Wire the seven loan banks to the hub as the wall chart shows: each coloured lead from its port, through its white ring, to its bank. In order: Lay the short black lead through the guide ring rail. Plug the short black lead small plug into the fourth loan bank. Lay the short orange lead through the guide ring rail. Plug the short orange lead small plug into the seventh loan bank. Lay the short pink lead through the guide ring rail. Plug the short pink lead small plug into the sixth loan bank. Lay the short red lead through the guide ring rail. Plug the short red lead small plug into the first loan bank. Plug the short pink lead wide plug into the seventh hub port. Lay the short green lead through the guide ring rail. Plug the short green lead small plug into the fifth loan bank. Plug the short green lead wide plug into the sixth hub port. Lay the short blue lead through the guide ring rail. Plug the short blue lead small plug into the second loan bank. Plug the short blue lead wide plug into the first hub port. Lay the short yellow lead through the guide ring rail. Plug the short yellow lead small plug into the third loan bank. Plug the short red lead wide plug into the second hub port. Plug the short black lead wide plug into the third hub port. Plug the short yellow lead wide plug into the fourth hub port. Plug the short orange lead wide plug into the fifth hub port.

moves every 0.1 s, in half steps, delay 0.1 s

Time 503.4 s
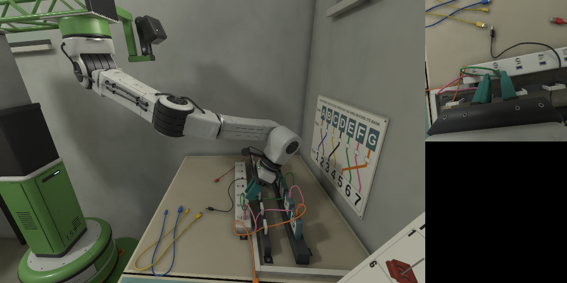C521 R526609395453588506512500599023e473529380

R517414494494520469500
R493416487492528461500
R461450492491530463500e402490401
R435470488491534465500e387498407
R405484485490542468500
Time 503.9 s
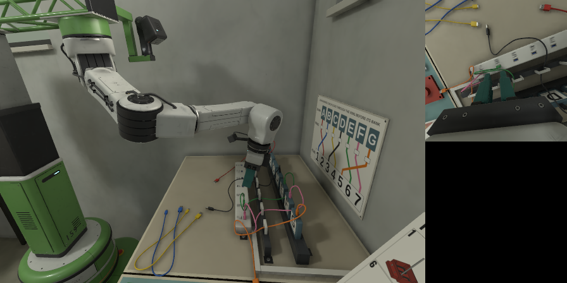C521 R521593393484599505535501594020e452524356

R383498485489550474500
R373510487489558482500
R372516485493564489500e361544472
R372522483497566497500e364542485
R372524483500568500500e366542499
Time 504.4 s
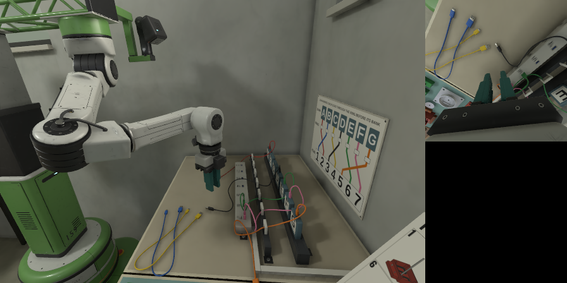C521 R489596389501600500578499563020e414534345

R374526485500570502500e362540511
R376526484500568502500e363536523
R384532484500558502500e369526530
R396538488500548502500
R408544489499538502500
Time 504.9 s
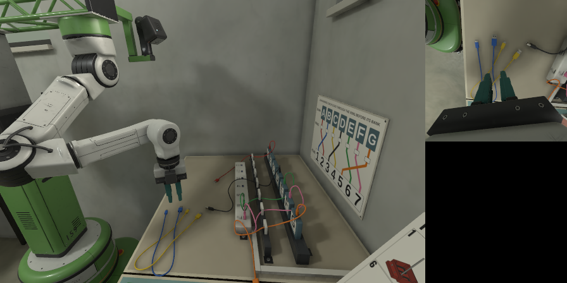C521 R458604385501600500599499513020e379543351

R425544490499528502500
R459528494500514500500
R487510497500504500500
hold
R500498500
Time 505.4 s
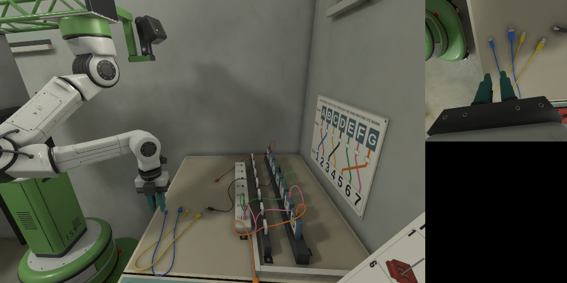C521 R448610384500600500600500500020e367544357

R500500500500500500493
R503528497500496500500
R507564494500488500500
R505562497500488500500
R502530500
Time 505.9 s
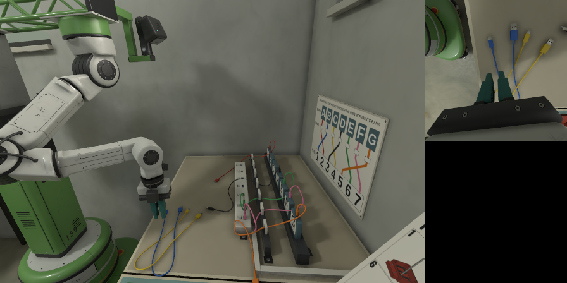C521 R449619383500600500600500505013e369546358

R502518500500498500500
R504532499500496500500
R502538500
R500530500
R500518498
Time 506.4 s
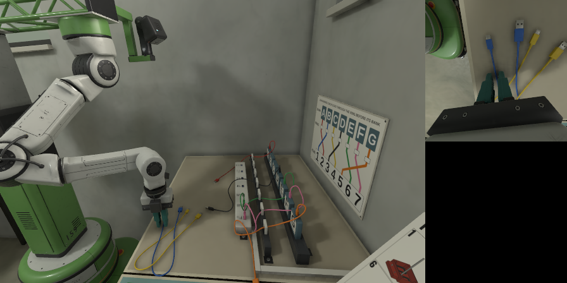C521 R449626383500600500600500508013e370549359

hold
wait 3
R500498500500500500487
hold
hold
hold
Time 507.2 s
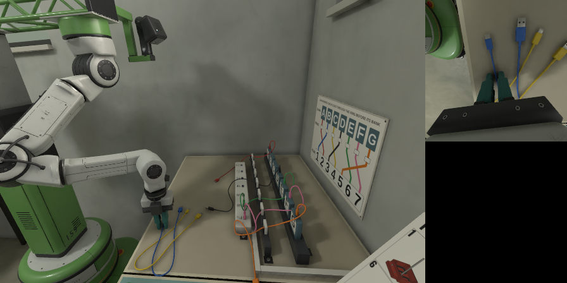C521 R449627383500600500600500508009e370549359

hold
hold
hold
hold
R501472512500488500500
R504448530500480500500e517476477
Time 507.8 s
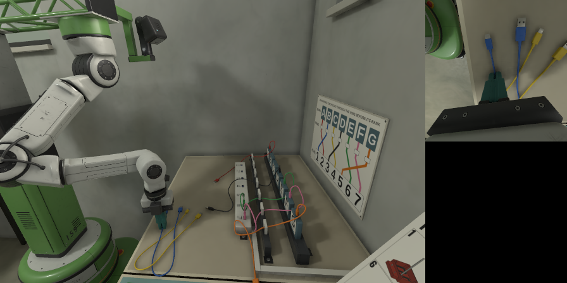C521 R450625384500600500599500511002e370548358

R507456568500482500500
R512480604500488500500
R516492626500490500500
R517494630500490502500
R521494629502482501500
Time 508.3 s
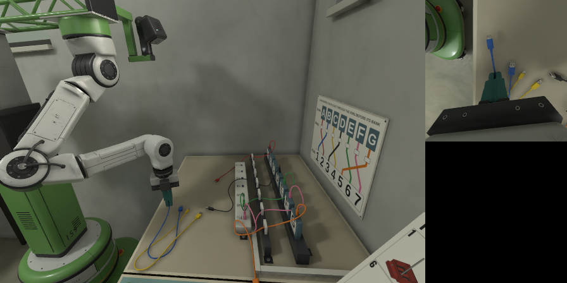C521 R453619409500600500597500523002e383557361

R523494620502470501500
R528492592502450500500
R532490562502432500500
R535490540504424501500
R535490530505424503500
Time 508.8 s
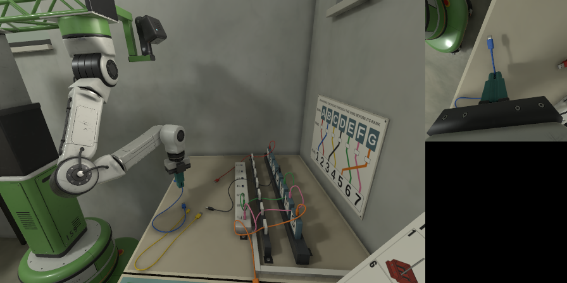C521 R461617431498600501576500566002e407563365

R534490528502424501500
R534490528502422501500
R534490528500422502500
R532490529500424502500
R532490529500424502500e590460506
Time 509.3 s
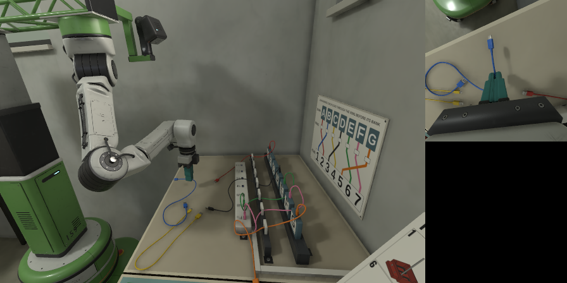C521 R470615438495600500516500599002e430556364

R534490526500424502500
R534490528500424502500
R534490528500424502500
R534490528499422502500
R532490529499422502500
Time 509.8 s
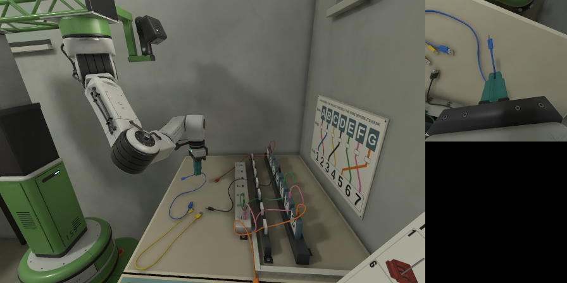C521 R479612446494600496448500586002e452545368

R532490529499424502500
R534490526499424502500
R534490528498422500500e562450534
R532490529498422500500e559450536
R534490528498424500500e553452538
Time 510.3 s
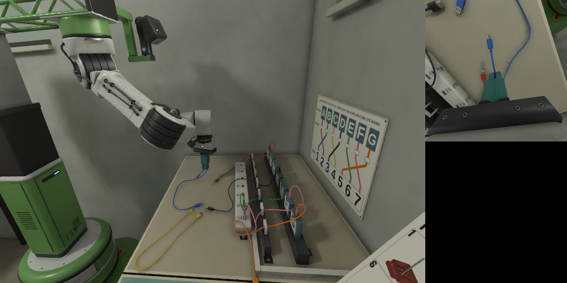C521 R487610453497600491405500532002e469533377

R534490528498424500500
R534488528498422499500
R532490529498422499500
R532490527498424499500
R532490527498424499500
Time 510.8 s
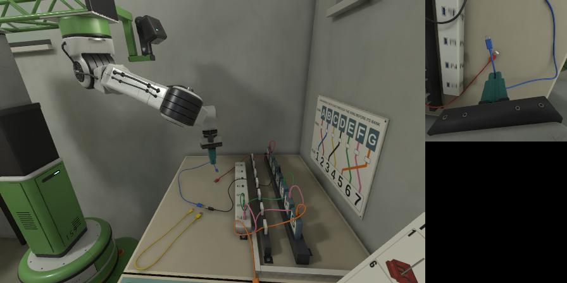C521 R496607460504599489407500464002e480522387

R534490528500422498500e529456532
R534492528500422498500
R538498525500422498500
R543506522498424499500
R549520512499434496500
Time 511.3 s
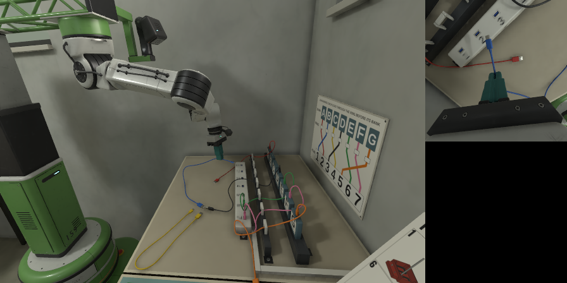C521 R506607467512599493452500412002e486513394

R549534504500444498500
R547542498500454498500
R543540497500462498500
R526524497501478498500
hold
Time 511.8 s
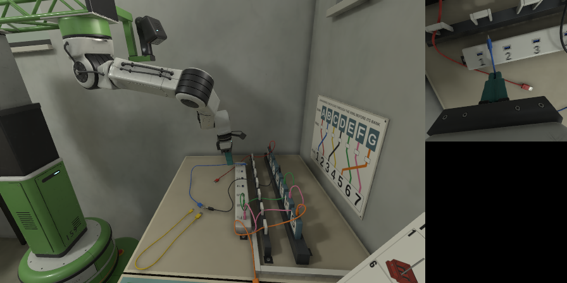C521 R517616467515599498489500401002e487514397

R500500500
Re503492505
hold
hold
hold
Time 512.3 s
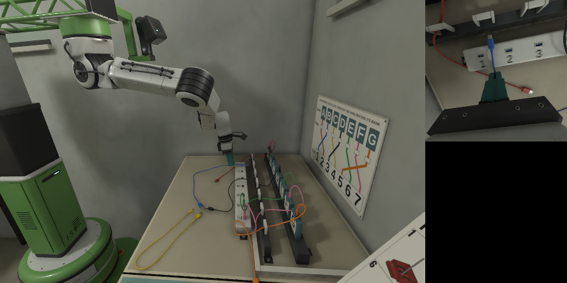C521 R517616467516599499489500401002e487513398

hold
hold
hold
R516498500
R535498501
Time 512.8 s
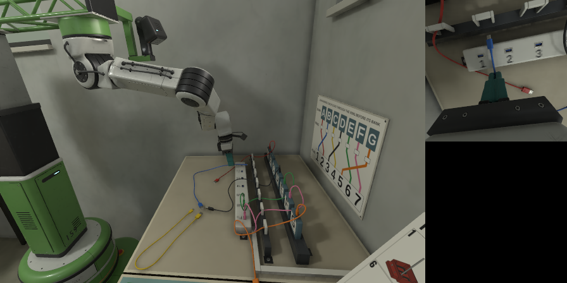C521 R518616467516599498489500401002e487513398

R544498501
R543500497
R542500495
R544502495499500496500
R542504495498500492500
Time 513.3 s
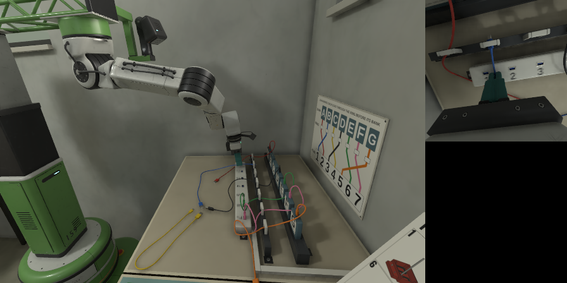C521 R530616467516599498489500401002e489513401

R542504493499500488500
R542506493498500484500
R540506494498500484500
R524504498499498490500
hold
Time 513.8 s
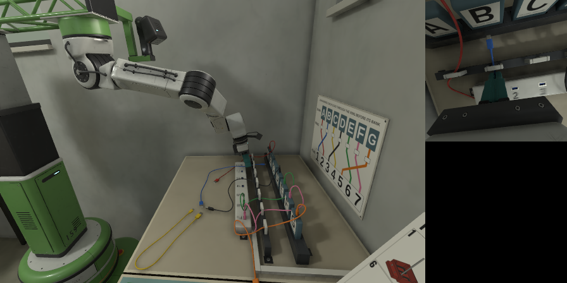C521 R540617465527596497489500401002e489516403

R502500500
hold
hold
hold
hold
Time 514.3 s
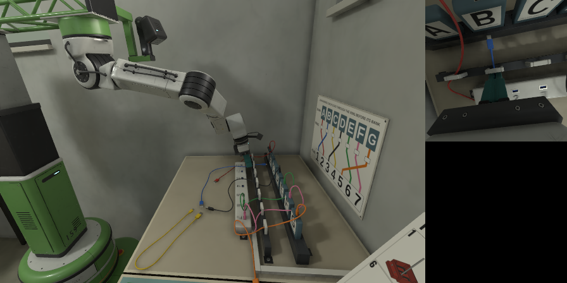C521 R540618465527596497490500401002e488516403

R500498500500500500519
hold
hold
hold
hold
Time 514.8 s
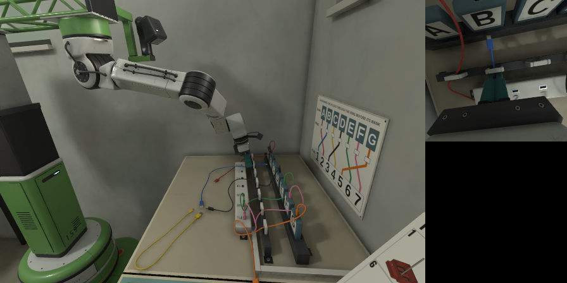C521 R540617465527596497490500401013e488516403

hold
hold
hold
hold
hold
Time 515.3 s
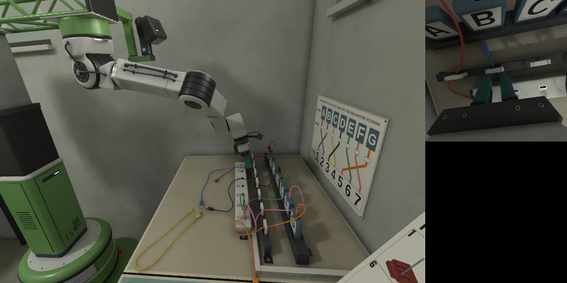C521 R540617465527596497490500401021e488516403

R498494499500502500500
R494464500500506502500
R494434500501514504500e506452490
R508444498503534512500e508460506
R522474498505554519500
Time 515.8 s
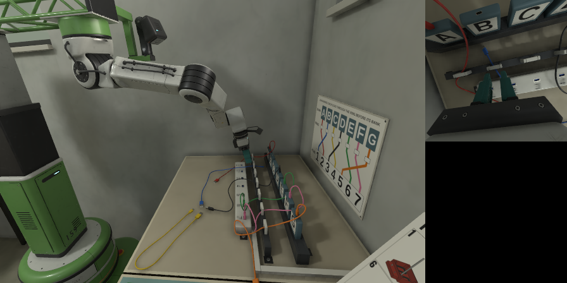C521 R540608465523597495478501403021e489509402

R532494498508566523500
R532496498510568522500
R533498493514568521500
R532498496515564517500e502516522
R520498497509540510500
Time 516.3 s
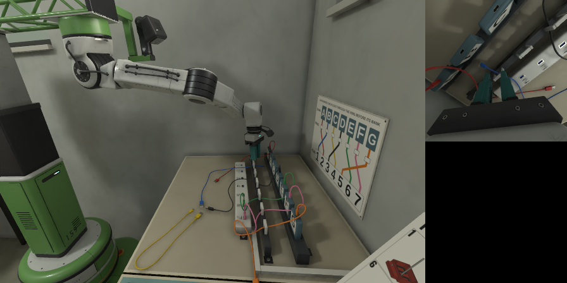C521 R548607464502600498426500432021e491514410

R506498500503514503500
hold
R500500498500500500500
hold
R500500502501514498518
